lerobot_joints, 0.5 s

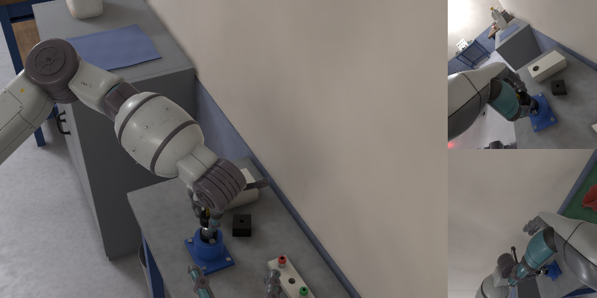R joints 73 60 -12 128 75 -42 123, 691 -182 361, 23 96 17, 92 -16 -36, 119, tips 21 -14 152, 30 130 154, 6 130 155. L joints 156 25 -119 95 102 -108 154, 748 148 143, 0 0 -100, 9 -100 0, 33, tips 22 -31 153, 34 -84 155, 9 -83 154. Torso joints 289. Base. Camera 491 -685 1123, 25 71 -66, 94 -34 0
{"right_j1.pos": 73.3, "right_j2.pos": 60.3, "right_j3.pos": -12.3, "right_j4.pos": 128.3, "right_j5.pos": 75.0, "right_j6.pos": -41.6, "right_j7.pos": 123.2, "right_grip.pos": 100, "right_thumb_x.pos": 21.3, "right_thumb_y.pos": -13.6, "right_thumb_z.pos": 151.9, "right_index_x.pos": 29.9, "right_index_y.pos": 129.6, "right_index_z.pos": 153.6, "right_middle_x.pos": 5.7, "right_middle_y.pos": 130.3, "right_middle_z.pos": 154.5, "left_j1.pos": 156.4, "left_j2.pos": 24.8, "left_j3.pos": -118.9, "left_j4.pos": 95.0, "left_j5.pos": 101.7, "left_j6.pos": -108.0, "left_j7.pos": 154.2, "left_grip.pos": 27, "left_thumb_x.pos": 21.6, "left_thumb_y.pos": -30.7, "left_thumb_z.pos": 153.0, "left_index_x.pos": 34.1, "left_index_y.pos": -84.1, "left_index_z.pos": 154.6, "left_middle_x.pos": 8.7, "left_middle_y.pos": -83.3, "left_middle_z.pos": 153.9, "t1.pos": 288.6, "forward.pos": 0.0, "left.pos": 0.0, "turn_left.pos": 0.0}

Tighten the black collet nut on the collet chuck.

{"right_j1.pos": 73.2, "right_j2.pos": 60.2, "right_j3.pos": -12.4, "right_j4.pos": 128.3, "right_j5.pos": 74.9, "right_j6.pos": -41.6, "right_j7.pos": 123.2, "right_grip.pos": 100, "right_thumb_x.pos": 21.2, "right_thumb_y.pos": -13.5, "right_thumb_z.pos": 151.9, "right_index_x.pos": 30.0, "right_index_y.pos": 129.5, "right_index_z.pos": 153.6, "right_middle_x.pos": 5.7, "right_middle_y.pos": 130.2, "right_middle_z.pos": 154.5, "left_j1.pos": 153.9, "left_j2.pos": 39.8, "left_j3.pos": -110.7, "left_j4.pos": 113.3, "left_j5.pos": 73.5, "left_j6.pos": -90.0, "left_j7.pos": 107.1, "left_grip.pos": 15, "left_thumb_x.pos": 22.7, "left_thumb_y.pos": -48.7, "left_thumb_z.pos": 149.0, "left_index_x.pos": 32.3, "left_index_y.pos": -73.2, "left_index_z.pos": 152.3, "left_middle_x.pos": 8.7, "left_middle_y.pos": -75.8, "left_middle_z.pos": 151.5, "t1.pos": 289.2, "forward.pos": 0.0, "left.pos": 0.0, "turn_left.pos": 0.0}
